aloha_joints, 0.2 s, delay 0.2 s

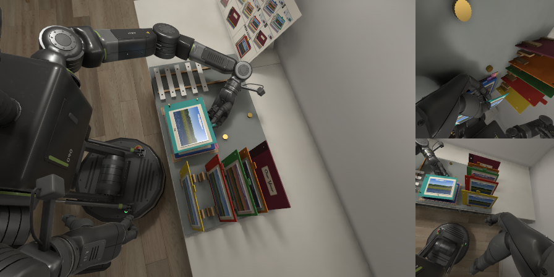R joints 131 64 -72 130 127 -102 84, 251 -189 1104, -43 22 -88, 90 -1 -44, 96, tips 15 -12 123, 23 106 124, 6 106 125, -10 40 66, -22 39 60. L joints 67 39 -63 58 134 -98 72, 489 156 877, -50 -82 27, 1 30 95, 1, tips 15 -38 125, 24 -54 125, 6 -54 125, -10 -43 56, -22 -41 51. Torso joints 214. Base. Camera 426 -155 1592, 6 33 -94, 99 8 9
[1.168, 0.678, -1.094, 1.015, 2.345, -1.713, 1.251, 0.01, 0.015, -0.038, 0.125, 0.024, -0.054, 0.125, 0.006, -0.054, 0.125, -0.010, -0.043, 0.056, -0.022, -0.041, 0.051, 2.294, 1.117, -1.258, 2.276, 2.215, -1.774, 1.461, 1.00, 0.015, -0.012, 0.123, 0.023, 0.106, 0.124, 0.006, 0.106, 0.125, -0.010, 0.040, 0.066, -0.022, 0.039, 0.060, 0.214, 0.000, 0.000, 0.000]

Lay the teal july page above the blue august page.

[1.203, 0.704, -1.123, 1.079, 2.276, -1.679, 1.320, 0.13, 0.015, -0.033, 0.124, 0.024, -0.060, 0.125, 0.006, -0.062, 0.124, -0.010, -0.041, 0.060, -0.022, -0.041, 0.053, 2.294, 1.117, -1.258, 2.277, 2.215, -1.774, 1.461, 1.00, 0.015, -0.012, 0.123, 0.023, 0.106, 0.124, 0.005, 0.106, 0.125, -0.010, 0.040, 0.067, -0.021, 0.038, 0.060, 0.214, 0.000, 0.000, 0.000]
